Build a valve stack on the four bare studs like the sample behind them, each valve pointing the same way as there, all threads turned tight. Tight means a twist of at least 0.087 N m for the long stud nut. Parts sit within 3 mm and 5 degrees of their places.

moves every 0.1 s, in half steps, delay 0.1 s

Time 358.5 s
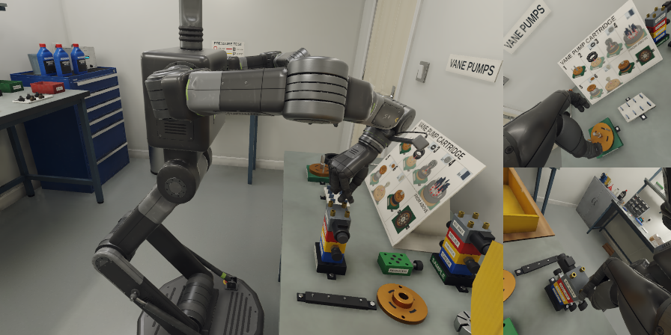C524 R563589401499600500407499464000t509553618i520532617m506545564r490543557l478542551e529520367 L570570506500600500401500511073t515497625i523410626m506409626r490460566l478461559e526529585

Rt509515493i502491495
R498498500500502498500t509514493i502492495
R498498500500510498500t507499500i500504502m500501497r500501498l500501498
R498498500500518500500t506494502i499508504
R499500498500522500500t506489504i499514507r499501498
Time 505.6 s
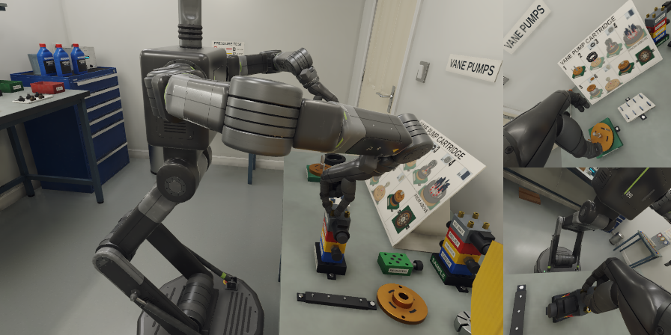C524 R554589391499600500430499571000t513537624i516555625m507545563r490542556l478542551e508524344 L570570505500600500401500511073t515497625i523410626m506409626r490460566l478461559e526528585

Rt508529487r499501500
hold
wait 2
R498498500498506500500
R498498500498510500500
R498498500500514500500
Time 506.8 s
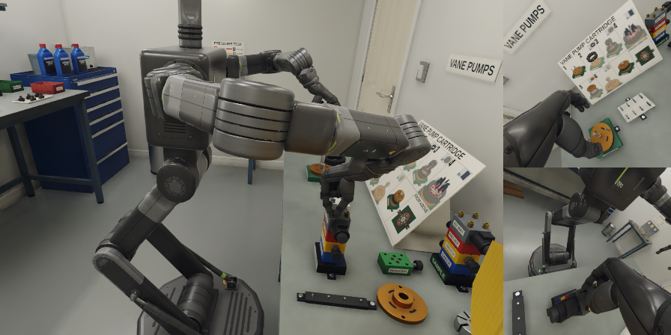C524 R554589391499600500441499581000t512538624i517555625m507545563r489543556l478542551e505525342 L570570505500600500401500511073t515497625i523410626m506409626r490460566l478461559e526528585

Rt510529486i504473486
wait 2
R498496500500506498500
R498496500500512498500t512529486
R498498500500514500500
R498498501498514500500
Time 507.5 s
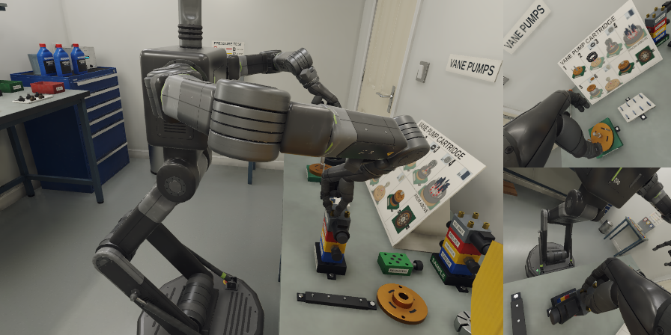C524 R554589391499600500446499584000t512538624i517555625m507545563r489543556l478542551e503525341 L570570505500600500401500511073t515497625i523410626m506409626r490460566l478461559e526528585

R498498501498514500500e491494494
R498498500500514500500
R498498500500510500500
Rt514530485
hold
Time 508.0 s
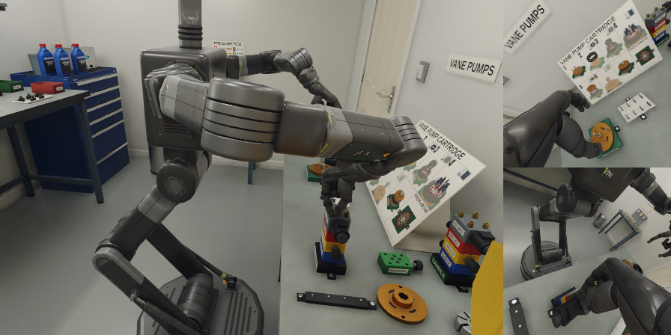C524 R554589391499600500453500588000t512538624i517555625m507545563r489543556l478542551e502524340 L570570505500600500401500511073t515497625i523410626m506409626r490460566l478461559e526528585

hold
hold
R500498500500506500500
R500498500500510500500
R498498501500510498500t516530485
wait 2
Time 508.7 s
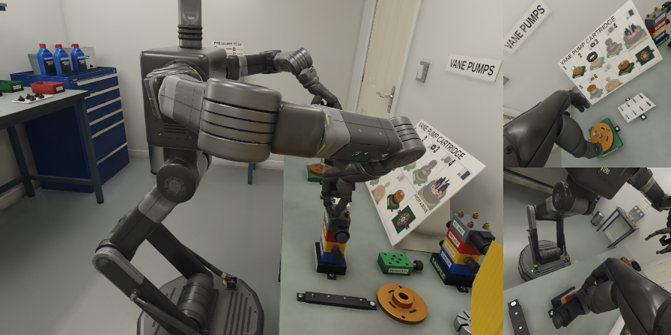C524 R554589391500600500457500590000t512537624i517555625m507545563r489543556l478542551e500525340 L570569505500600500401500511073t515497625i523410626m506409626r490460566l478461559e526528585

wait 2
Rt509516494i501486494
R498498501500500500500t500501500i500499500
Rt500499500i500501500
Rt501499500i501502500
R500498500t502499500i500502500
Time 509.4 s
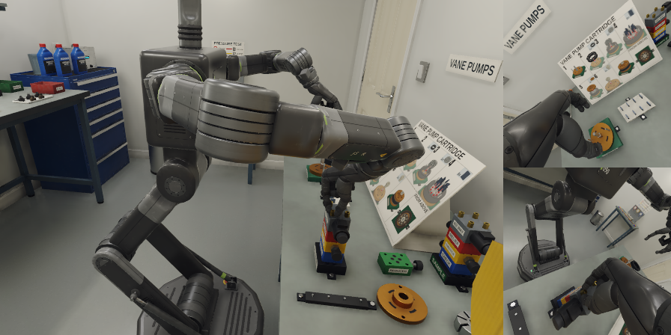C524 R553589391500600500457500590001t510535624i517557625m507545563r489543556l478542551e500525340 L570569505500600500401500511073t515497625i523410626m506409626r490460566l478461559e526528585

R498496500t502498500i500503500
R498490500t503491500i499509500m500499504r500498503l500499503
R496478499t503489500i498513500r501497504
R495458488t502492500i498509500m500498508r500498506l501498506
R490438471m500499507l501499503
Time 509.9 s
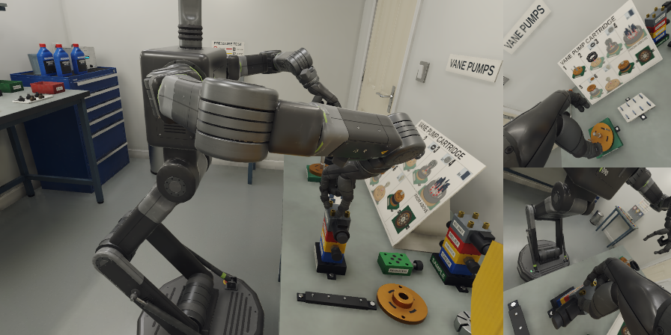C524 R553587391500600500457500590015t514526624i516568625m507544566r490540559l478541553e500524339 L570570505500600500401500511073t515497625i523410626m506409626r490460566l478461559e526528585

R483422451t501500500m500500506e466474488
R480416438m500500502r500500502l500500502
R478422437i500499500m500501502
R482432446r500500502
R486452462r500500502l500500502
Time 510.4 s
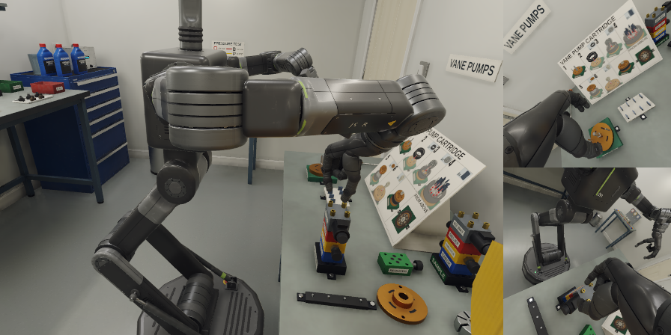C524 R550569379500600501457500590017t515525624i515570625m507543573r490540564l478539558e492520336 L570569505500600500401500511073t515497625i523410626m506409626r490460566l478461559e526529585

R491470477
R496486491l501500501
hold
hold
hold
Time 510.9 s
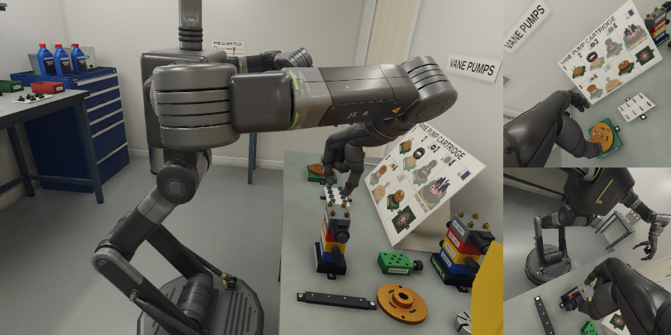C524 R548564374500600500457500590017t515525624i515569625m507544574r490540566l479539559e489519336 L570570505500600500401500511073t515497625i523410626m506409626r490460566l478461559e526529585

hold
hold
hold
hold
hold
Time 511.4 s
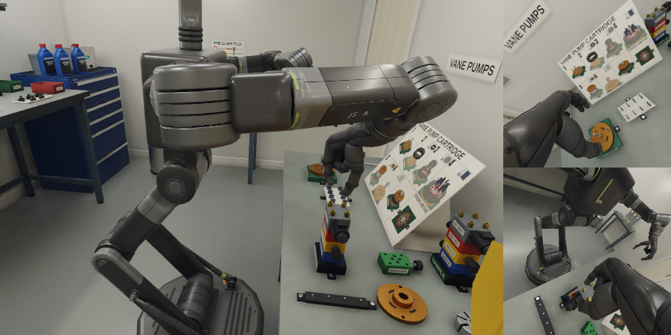C524 R548564374500600500457500590017t515525624i515569625m507544574r490540566l479539559e489519336 L570569505500600500401500511073t515497625i523410626m506409626r490460566l478461559e526529585

hold
hold
hold
hold
hold
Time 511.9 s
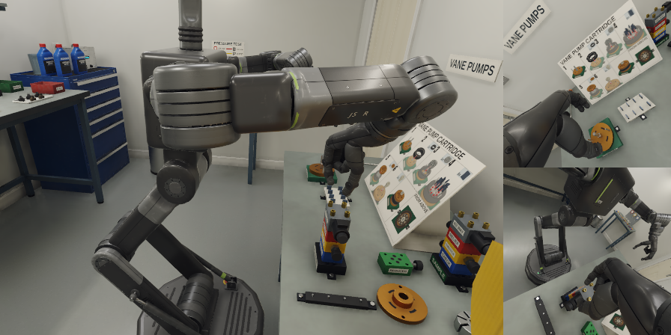C524 R548564374500600500457500590017t515525624i515569625m507544574r490540566l479539559e489519336 L570569505500600500401500511073t515497625i523410626m506409626r490460566l478461559e526529585

done
